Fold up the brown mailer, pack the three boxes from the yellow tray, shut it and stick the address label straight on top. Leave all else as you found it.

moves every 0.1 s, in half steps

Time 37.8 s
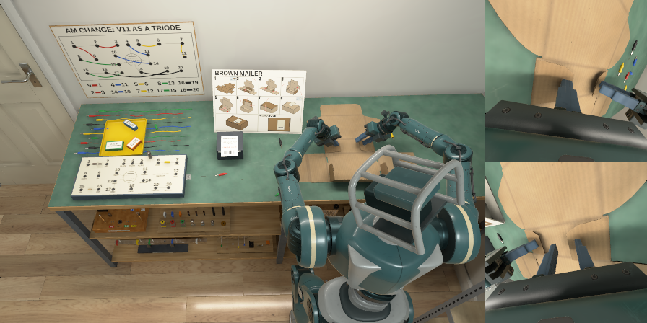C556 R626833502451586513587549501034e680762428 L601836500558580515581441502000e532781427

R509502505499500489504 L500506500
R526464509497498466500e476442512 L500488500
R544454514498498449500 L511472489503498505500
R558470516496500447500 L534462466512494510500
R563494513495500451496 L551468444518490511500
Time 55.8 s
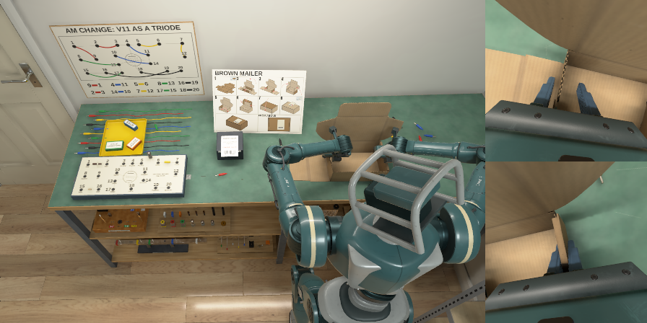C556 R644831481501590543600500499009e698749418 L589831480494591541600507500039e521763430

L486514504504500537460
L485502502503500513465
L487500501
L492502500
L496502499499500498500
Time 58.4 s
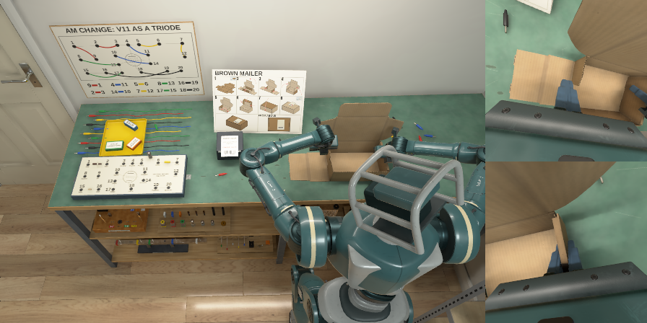C556 R644831481500590543600500499009e699749418 L576812474514592536599486498000e497756420

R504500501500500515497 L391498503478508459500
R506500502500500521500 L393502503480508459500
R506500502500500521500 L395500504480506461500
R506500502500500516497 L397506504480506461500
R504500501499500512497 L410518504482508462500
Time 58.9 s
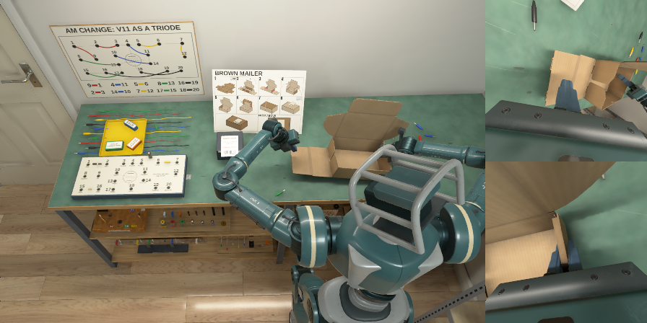C556 R645831481486589543599515499009e704751413 L545812475552584514585447499000e477763403

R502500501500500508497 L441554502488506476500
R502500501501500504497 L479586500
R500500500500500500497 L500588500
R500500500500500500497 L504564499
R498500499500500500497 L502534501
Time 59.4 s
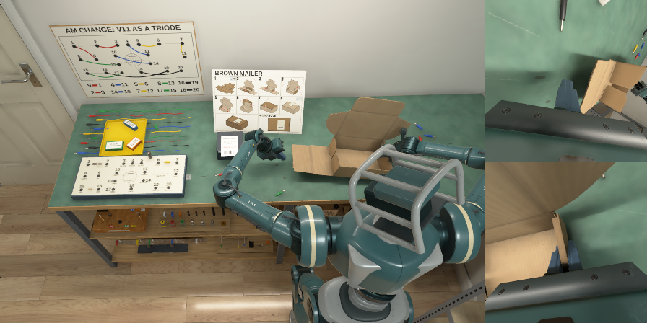C556 R645831481484589543598518499009e706751412 L538829475561578508579438500000e478772401

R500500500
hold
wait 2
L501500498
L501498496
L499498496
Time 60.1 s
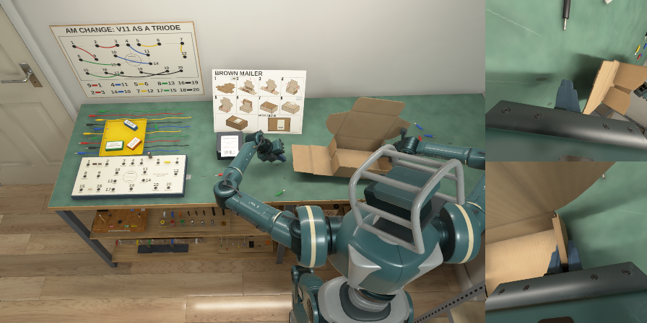C556 R645831481484589543598518499009e706751412 L538830475561579509579439500000e478772401

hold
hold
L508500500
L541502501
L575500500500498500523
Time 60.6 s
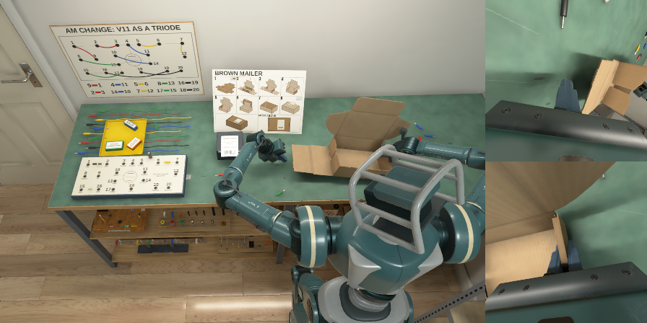C556 R645831481484589543598518499009e705751412 L541830475561579509579438500000e479772402

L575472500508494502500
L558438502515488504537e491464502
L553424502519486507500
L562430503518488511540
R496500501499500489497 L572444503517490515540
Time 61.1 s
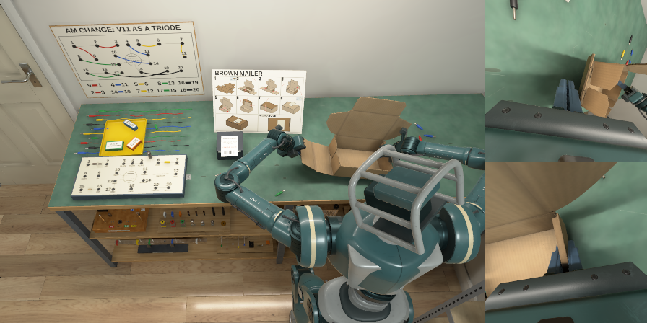C556 R645831481483589543598519500009e706752412 L558817475555580524582443500006e479765405

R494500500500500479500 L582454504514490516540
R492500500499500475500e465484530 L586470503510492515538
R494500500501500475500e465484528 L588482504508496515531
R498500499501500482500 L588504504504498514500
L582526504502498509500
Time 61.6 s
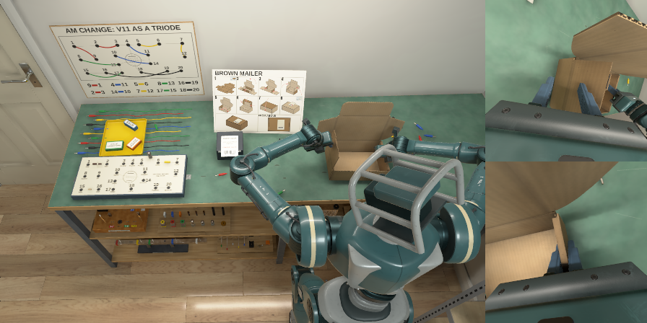C556 R644831481500590543600500499009e699749418 L581810476542584534590456500051e494759418

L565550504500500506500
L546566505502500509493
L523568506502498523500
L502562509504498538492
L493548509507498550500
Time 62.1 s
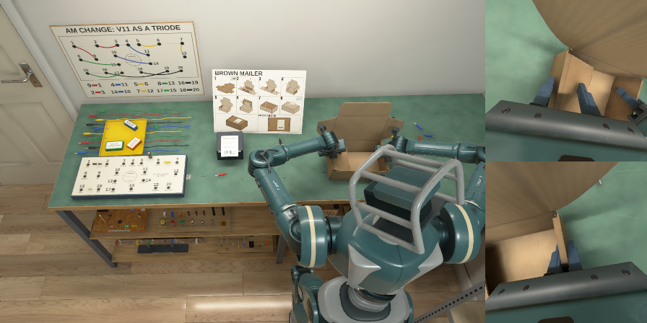C556 R644831481501590543600499499009e698749418 L591823478529589536595469500045e509762426

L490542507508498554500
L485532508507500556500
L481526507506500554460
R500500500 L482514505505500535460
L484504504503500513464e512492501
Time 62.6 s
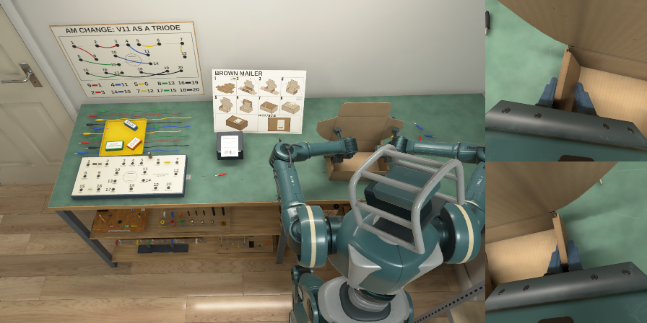C556 R644831481501590543600500499009e698749418 L588831480487590543599515499034e528760431

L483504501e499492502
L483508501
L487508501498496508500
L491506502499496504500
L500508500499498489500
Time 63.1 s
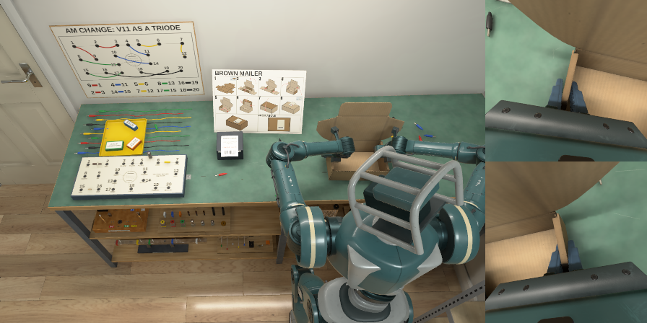C556 R644831481501590543600499499009e698749418 L586831480489590543599513499015e524759431

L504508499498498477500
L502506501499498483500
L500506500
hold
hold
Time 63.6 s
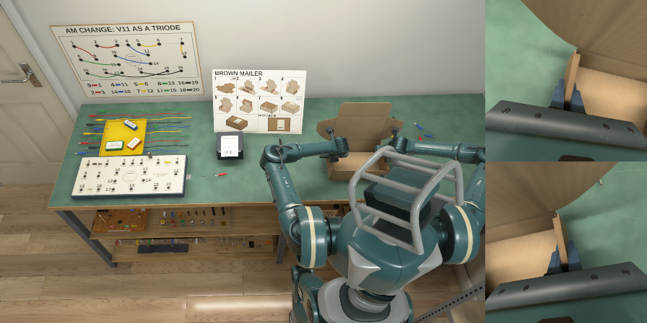C556 R644831481501590543600500499009e698749418 L587831480501591542600500499009e519761430

R498506499500498500512 L499522502500496508500
R498510499 L498536501500496515500
R498516499499498496500 L496546501500496523500
R503518505499500489500 L496554501498496529508
R505520505499500487500 L496552501497498526504
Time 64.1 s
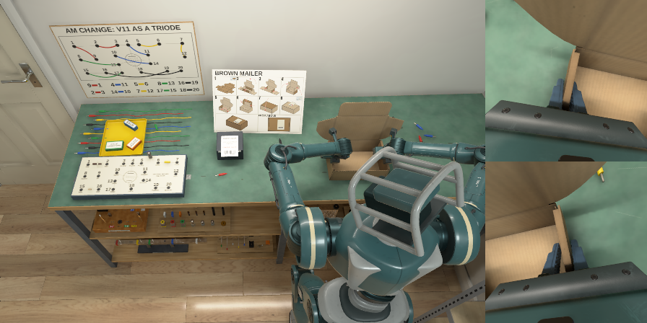C556 R644833480503590543600497500021e697750420 L586832480494590544600507499012e524761430

R505518504499500487500 L494540498497498520507
R503522503499500489500 L498538499499498512504
R501522504500500492500 L498540499497498512510
L498542499498498506497
L500544500499498504504
